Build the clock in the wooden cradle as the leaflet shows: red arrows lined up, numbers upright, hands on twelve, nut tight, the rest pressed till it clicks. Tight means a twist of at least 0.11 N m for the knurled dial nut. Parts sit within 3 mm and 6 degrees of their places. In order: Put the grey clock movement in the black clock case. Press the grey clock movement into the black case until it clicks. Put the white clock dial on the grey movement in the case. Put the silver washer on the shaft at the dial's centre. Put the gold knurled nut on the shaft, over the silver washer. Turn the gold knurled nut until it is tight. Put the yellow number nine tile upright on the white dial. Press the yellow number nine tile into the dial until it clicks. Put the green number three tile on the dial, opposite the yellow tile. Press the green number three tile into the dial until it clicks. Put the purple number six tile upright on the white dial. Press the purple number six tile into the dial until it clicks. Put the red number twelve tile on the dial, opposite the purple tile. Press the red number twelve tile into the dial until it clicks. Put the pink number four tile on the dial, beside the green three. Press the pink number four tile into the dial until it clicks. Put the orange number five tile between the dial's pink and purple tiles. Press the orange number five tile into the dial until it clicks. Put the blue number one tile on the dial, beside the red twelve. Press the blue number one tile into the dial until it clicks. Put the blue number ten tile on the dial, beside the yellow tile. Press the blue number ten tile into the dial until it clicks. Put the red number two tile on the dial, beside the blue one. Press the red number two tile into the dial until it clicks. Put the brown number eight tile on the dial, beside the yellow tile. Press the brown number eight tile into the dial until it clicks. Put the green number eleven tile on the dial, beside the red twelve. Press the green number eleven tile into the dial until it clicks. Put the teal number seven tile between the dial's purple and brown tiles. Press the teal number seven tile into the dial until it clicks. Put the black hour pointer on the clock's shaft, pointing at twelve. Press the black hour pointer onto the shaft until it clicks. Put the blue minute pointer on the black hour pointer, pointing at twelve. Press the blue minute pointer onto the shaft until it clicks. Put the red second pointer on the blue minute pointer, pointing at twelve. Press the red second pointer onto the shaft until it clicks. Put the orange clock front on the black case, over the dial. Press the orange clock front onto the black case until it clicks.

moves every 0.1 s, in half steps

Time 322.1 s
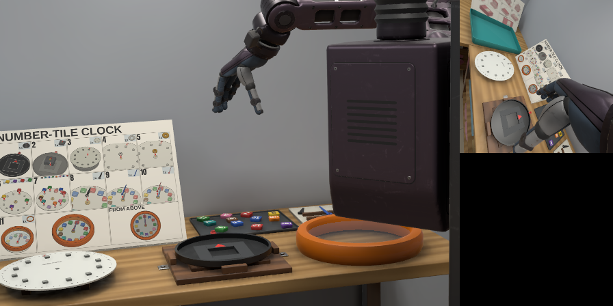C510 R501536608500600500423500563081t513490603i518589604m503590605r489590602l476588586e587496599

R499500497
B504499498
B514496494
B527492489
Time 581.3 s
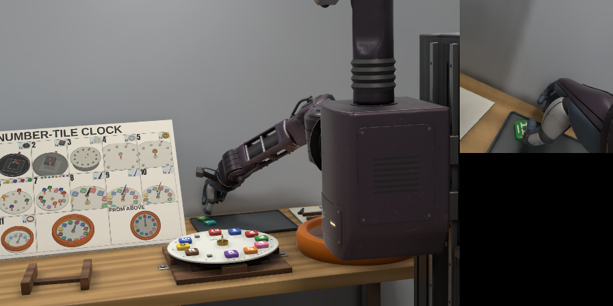C510 R478613721463591517488477597018t514518591i514561591m506536562r492534555l482533550e545549653

R487520501
R497514498
R514506492e512508500
R526504488
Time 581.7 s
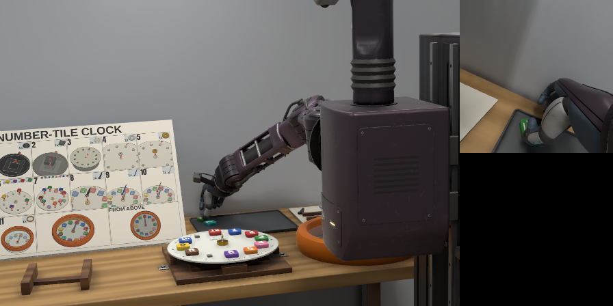C510 R477616721463591516488478597016t515520590i514561591m506536562r492534555l482533550e543550653

R534504488t499498500
R536502487
R535502486t498497501
R535502486t497496501
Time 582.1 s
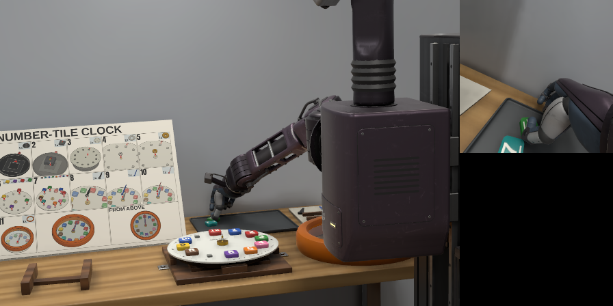C510 R484616719463591516488478597016t515520590i514561591m506536562r492534555l482533550e551550652

R535502486
R536502487
R536502487t496496501
R536502487t496496502
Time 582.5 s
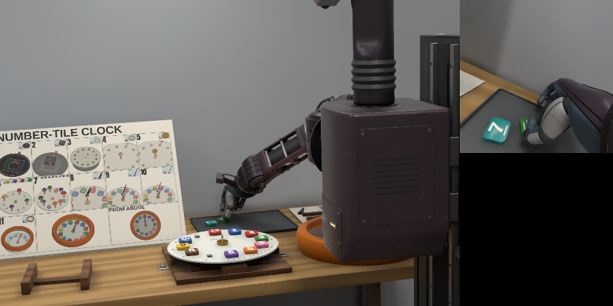C510 R491616716463591516488478597017t515519590i514561591m506536562r492534555l482533550e558549651

R535502489
R535502489
R535504486
R534504488e536508487
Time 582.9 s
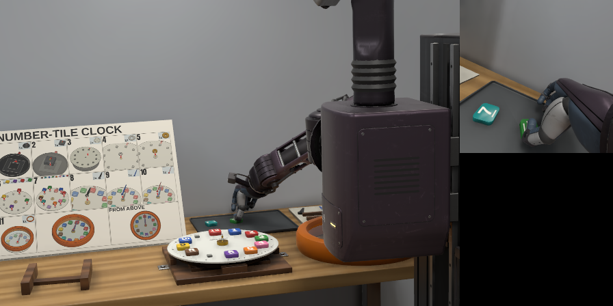C510 R498616714463591516488478597017t514518590i514561591m506536562r492534555l482533550e565549649

R521504492
R509504496t496496501
hold
Rt497496502
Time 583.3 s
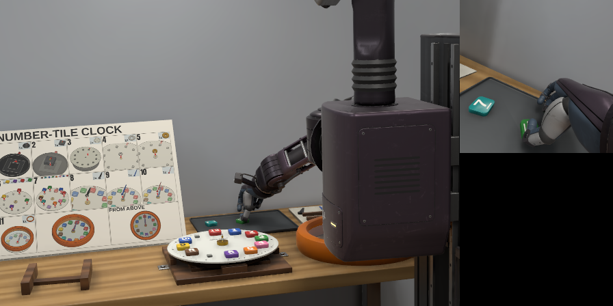C510 R501616713463591516488478597018t513518590i514561591m506536562r492534555l482533550e568549648

hold
R499496497t497496502
R499484497
R499468497498510499500
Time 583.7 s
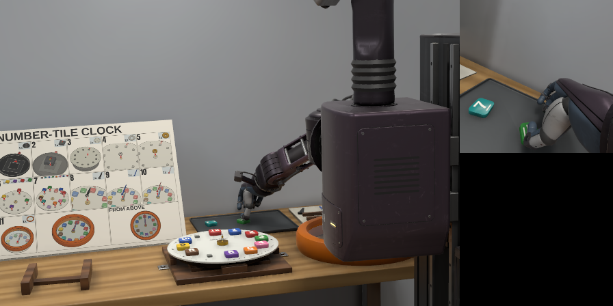C510 R501614713463592516489478597021t511515592i514561591m506536562r492534555l482533550e568548648

R500454493495528497500t501501499
R499446487490544496500t503503499
R499440483489554495500
R502450482489554495500
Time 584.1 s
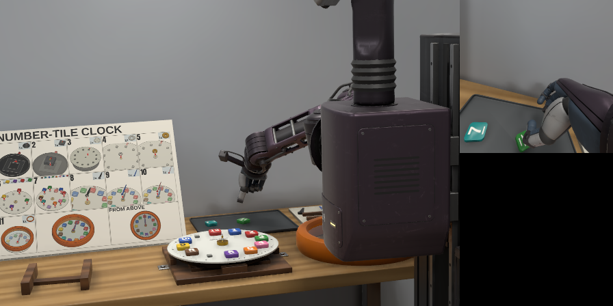C510 R501604712470593520515484598019t513517591i514561591m506536562r492534555l482533550e566542649

R502466478488548497500e480500506
R502494478488544500500e471500508
R501522479488546500500e449494513
R503542483488552500500e435488513
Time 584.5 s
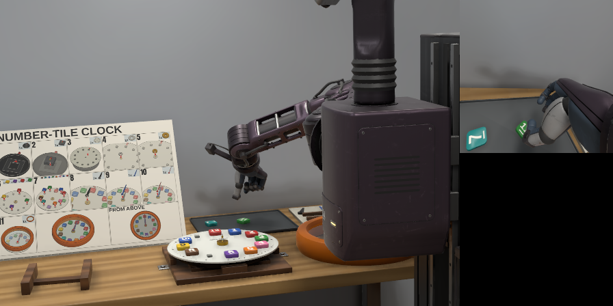C510 R502603707479596520551493586018t514518591i514561591m506536562r492534555l482533550e560541651

R502552485487552501500e430498513
R501546487489544503500e440504509
R501532491492532502500e456506506
R500516496496518502500e472504504
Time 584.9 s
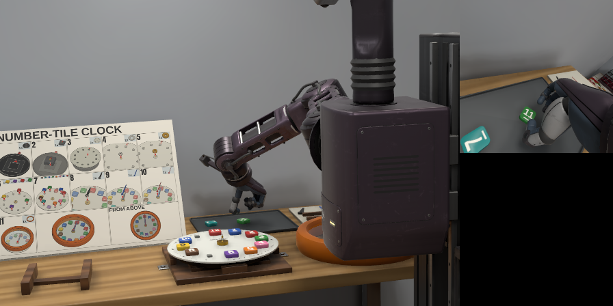C510 R503612706483597519573500568018t514518591i514561591m506536562r492534555l482533550e549541652

R499506497
R499500497500502500500
hold
hold
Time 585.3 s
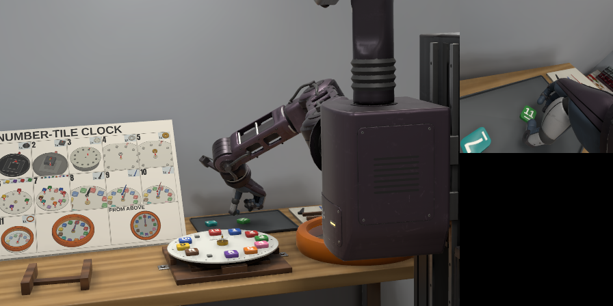C510 R503612706483597519574500567018t514518591i514561591m506536562r492534555l482533550e547541653

R499508502
R500518504
R497528508
R497530508500502500500
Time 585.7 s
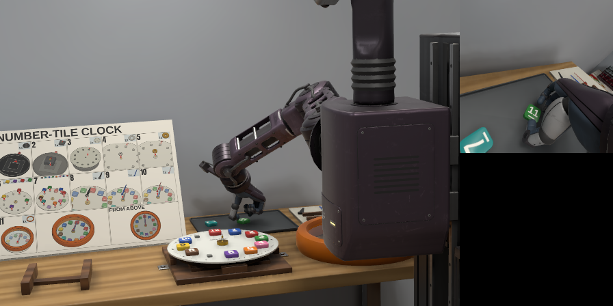C510 R503617707483597519574500567018t514518591i514561591m506536562r492534555l482533550e545542653

R498524503
R498514499
hold
R501504498i500499500
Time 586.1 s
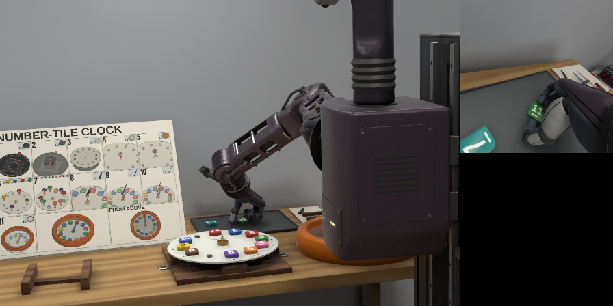C510 R502619707483597519575500566018t514518590i514561591m506536562r492534555l482533550e543543653

Rt500505499i501495499m500500499r500500499l500500499
Rt500509498i501491497m500500497r500500497l500500498
Rt500510498i501491497
Rt501512497i502490496m500500497l501500498
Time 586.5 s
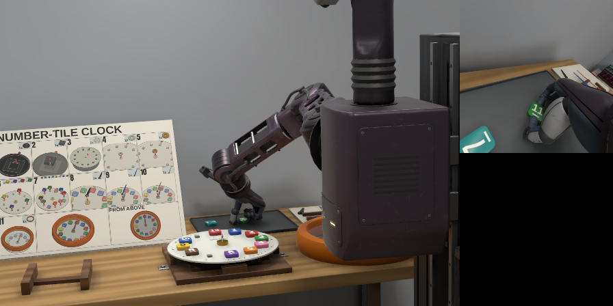C510 R502619707483597519575500566012t515522589i515556590m506536559r492534553l482533548e543543653

Rm500500497r500500498l501501498
R499494497500498500500t501512497i502489496r500500498
R498478496500496500500t500512496i502488495m500500497r500500498l500500498
R495454485500488500500t500510496i501489496r500500498l500500498
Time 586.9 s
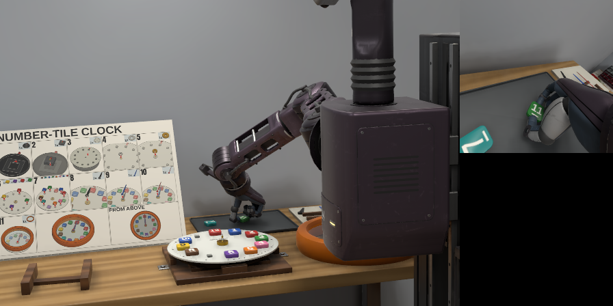C510 R502618707482597519574501567011t515523590i515556591m506536556r492534551l483533546e544543653

R493428470501474498500t500506498i501493498m500500497r500500498e544464494
R484418450500462500500t500505498r500501498l500500498e547444489
R475424427500454500500t500507497i501492497m500501498r500501498l500501498e541428483
R466446410500450500500t500508496i501491496e534442484
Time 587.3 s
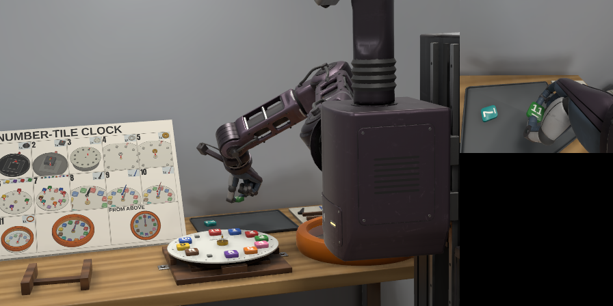C510 R499603698479597514556500583011t515522590i515556591m506537553r492534548l482534544e553532651

R462472396500448500500t501510496i502490496m500501499r500501499
R458490391500450500500t500511496i502489495l500501500
R456498390500452500500t501513495i503487494
R453502390497454501500r499501499
